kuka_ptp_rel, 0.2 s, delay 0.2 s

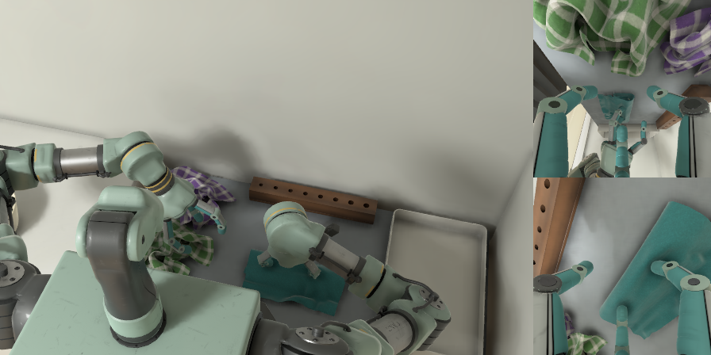R joints 46 30 -64 122 81 -129 -62, 462 -117 42, 37 0 -93, -93 2 -37, 92, tips 0 -54 147, 47 27 147, -46 27 147. L joints 69 42 -82 114 -118 76 77, 439 79 97, 0 -47 -88, 86 44 -24, 79, tips 0 48 147, 41 -24 147, -42 -24 147. Torso joints 386. Camera -302 -239 1205, 63 15 -76, 24 -97 0

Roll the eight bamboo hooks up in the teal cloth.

R: PTP_REL {A1 0.26, A2 -0.25, A3 0.32, A4 -1.18, A5 -0.39, A6 0.83, A7 -1.32}
R: GRIP(92.0)
L: GRIP(80.1)
